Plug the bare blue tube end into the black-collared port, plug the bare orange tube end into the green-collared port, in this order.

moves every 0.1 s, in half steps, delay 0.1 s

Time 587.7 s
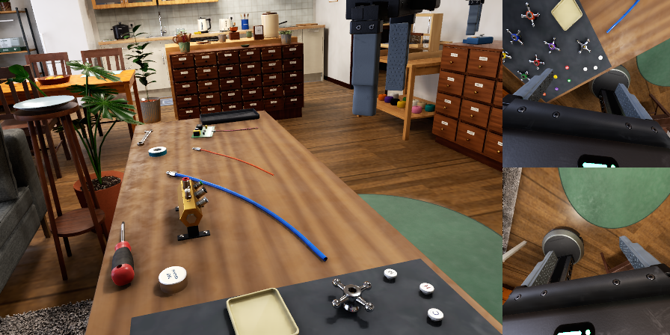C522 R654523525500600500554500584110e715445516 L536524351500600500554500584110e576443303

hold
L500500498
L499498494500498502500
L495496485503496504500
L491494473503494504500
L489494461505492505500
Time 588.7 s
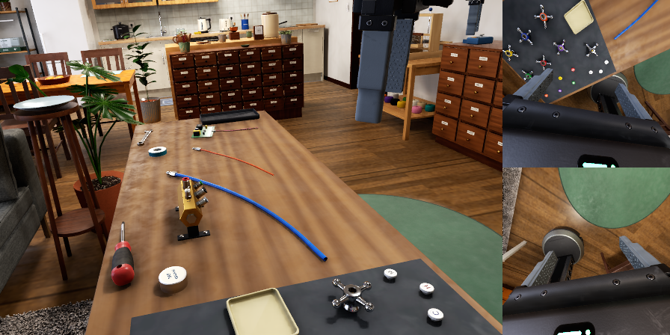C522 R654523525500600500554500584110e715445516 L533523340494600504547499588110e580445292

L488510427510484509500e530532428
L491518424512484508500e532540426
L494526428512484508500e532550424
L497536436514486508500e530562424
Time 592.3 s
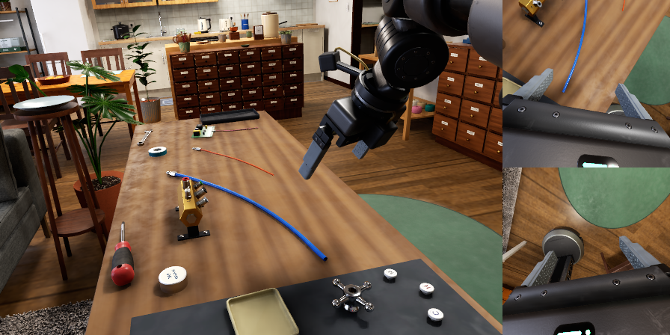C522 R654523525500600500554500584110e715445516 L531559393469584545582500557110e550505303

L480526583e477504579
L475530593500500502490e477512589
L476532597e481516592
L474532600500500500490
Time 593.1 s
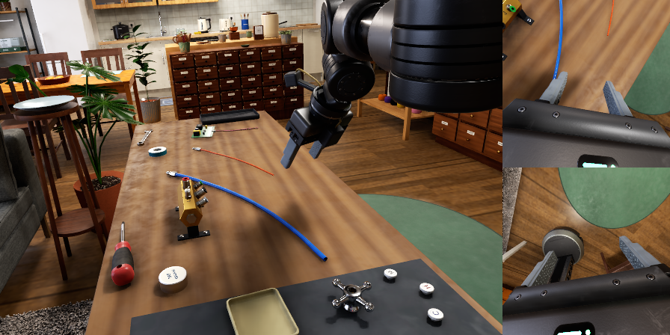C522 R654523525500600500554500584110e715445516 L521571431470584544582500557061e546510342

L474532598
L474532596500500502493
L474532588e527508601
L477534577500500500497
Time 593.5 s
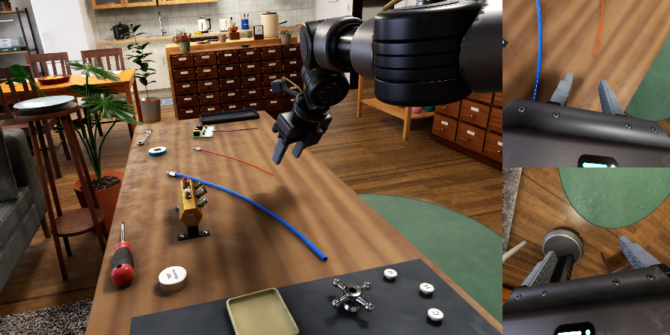C522 R654523525500600500554500584110e715445516 L516577448469584545582500557045e549513357

L474536561
L476538549
L478536536
L481530530
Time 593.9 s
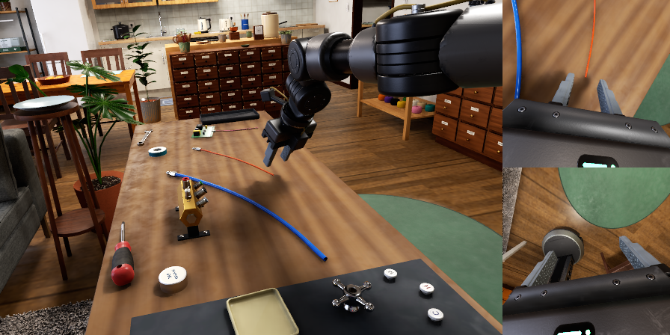C522 R654523525500600500554500584110e715445516 L511585462470584544583500556042e555516375

L485522521
L490514514
hold
hold
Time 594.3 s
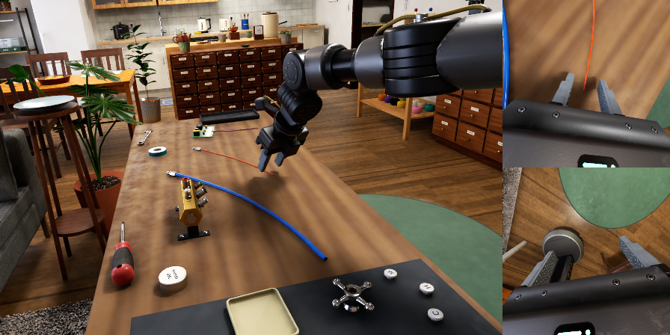C522 R654523525500600500554500584110e715445516 L508590467470584545583500557042e561519385

hold
L500502500
L499504504
L497506509
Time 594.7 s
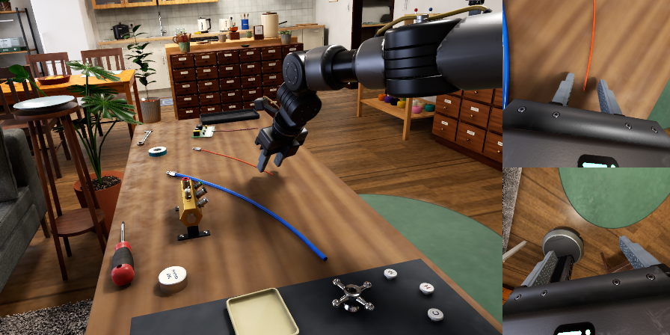C522 R654523525500600500554500584110e715445516 L508590467469584545582500557042e562519386

L495506509
L497506507
L497506505
L496506503
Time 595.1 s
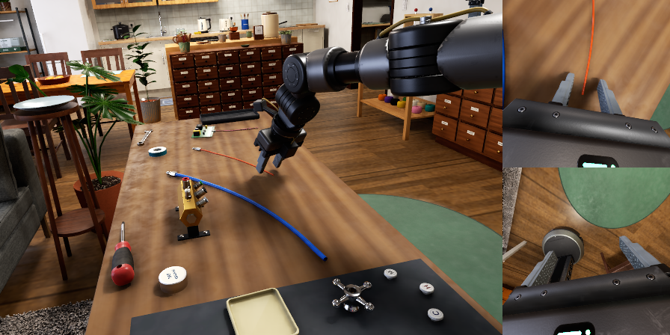C522 R654523525500600500554500584110e715445516 L507591469470584545583500556042e564519389

L500506502
L500508500
L500508498
L500508500
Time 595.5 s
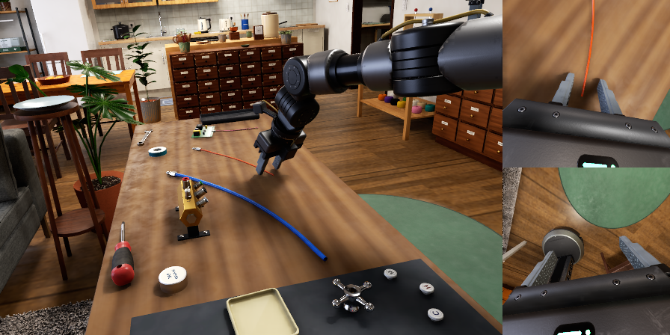C522 R654523525500600500554500584110e715445516 L507593469469584545582500557042e566521391

L500506500
L500500500
hold
hold
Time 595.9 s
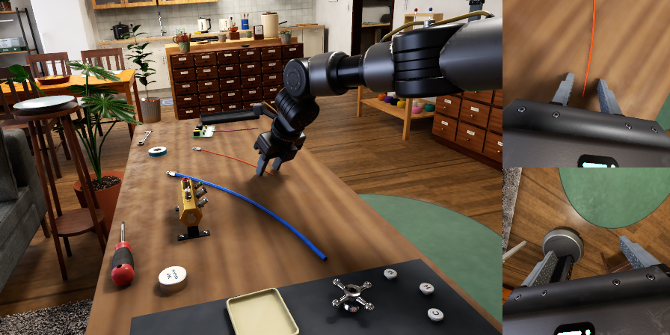C522 R654523525500600500554500584110e715445516 L507593469469584545582500557042e567521392

hold
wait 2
L500500500500500500460
L500500500500500500460
L500500500500500500460
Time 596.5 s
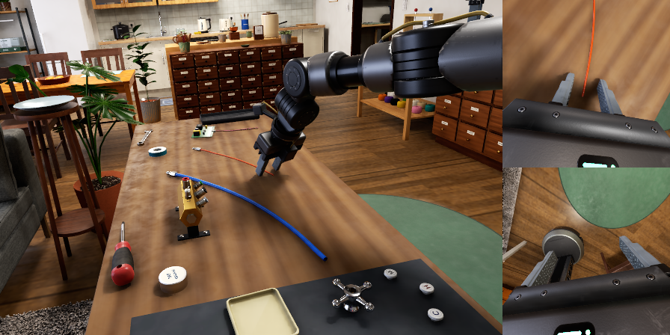C522 R654523525500600500554500584110e715445516 L507593469469584545582500557042e567521392

L500500500500500500471
hold
hold
hold
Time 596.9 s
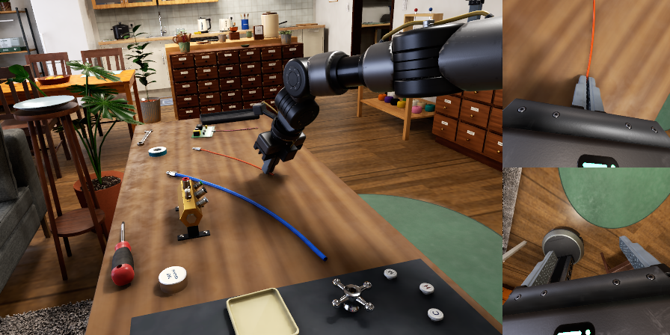C522 R654523525500600500554500584110e715445516 L507593469469584545582500557003e567521392

hold
L503498495
L508494488
L516490475502504500500
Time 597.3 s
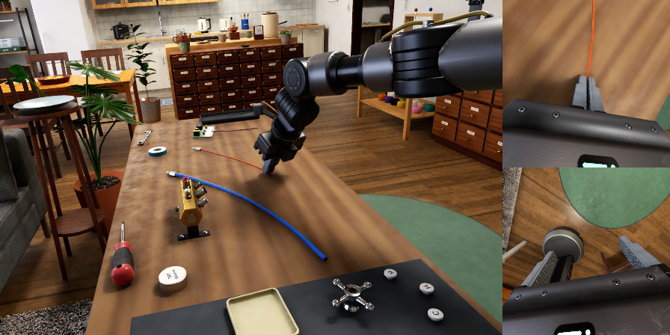C522 R654523525500600500554500584110e715445516 L507593469469584545582500557003e566521391

L526488461502508500500
L541490440502514500500
L554492426500520500500
L561494417500524500500
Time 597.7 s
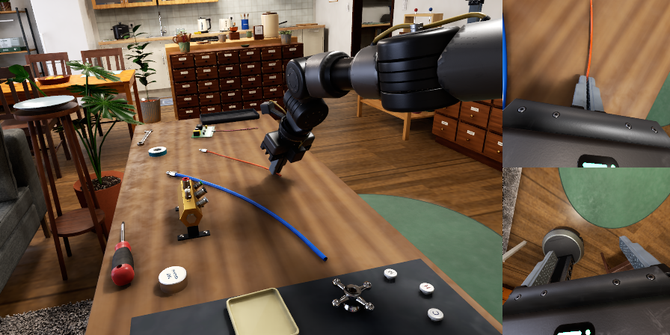C522 R654523525500600500554500584110e715445516 L513591461471584547585500552003e555521373

L564496410500526498500e467498378
L561498406500528498500e476496380
L557500403500528498500e484500383
L548502401500526498500e491498388
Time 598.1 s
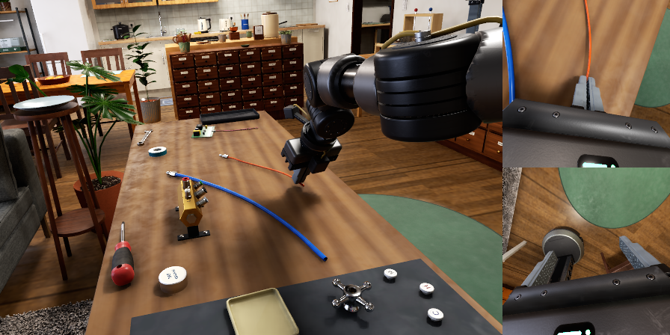C522 R654523525500600500554500584110e715445516 L525590443479583551593501537003e547521347

L537502398500524498500
L531504397500522498500
L527506396500522498500
L520506405500520500500
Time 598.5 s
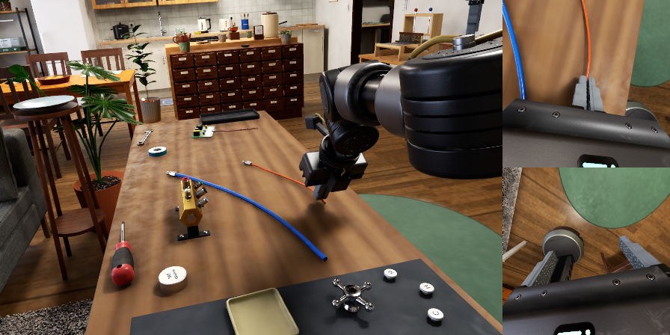C522 R654523525500600500554500584110e715445516 L534590420489584554598500519003e547521319

L518508416500516500500
L513510433500512498500
L507508448500508498500
L504508467
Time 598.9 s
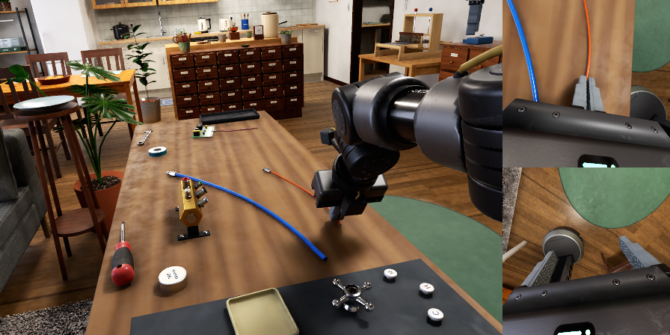C522 R654523525500600500554500584110e715445516 L537592403496583555600500508003e551521305

L503506479500502500500
hold
hold
L500500500
